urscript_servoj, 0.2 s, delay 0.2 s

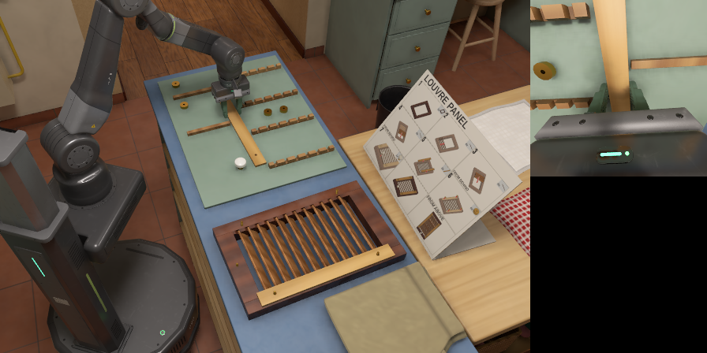R joints 34 41 88 0 51 108, 435 -329 903, 0 0 -100, -62 78 0, 35. Torso joints 451. Base. Camera -695 -747 2001, 62 17 -76, 27 -96 0
servoj([0.5861, 0.7108, 1.5331, -0.0045, 0.8982, 1.8895])
rq_move(173)
set_torso([0.451])
set_base([0.000, 0.000, 0.0000])

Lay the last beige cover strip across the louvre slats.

servoj([0.5858, 0.6812, 1.5195, -0.0041, 0.9423, 1.8892])
rq_move(255)
set_base([0.000, 0.000, 0.0001])
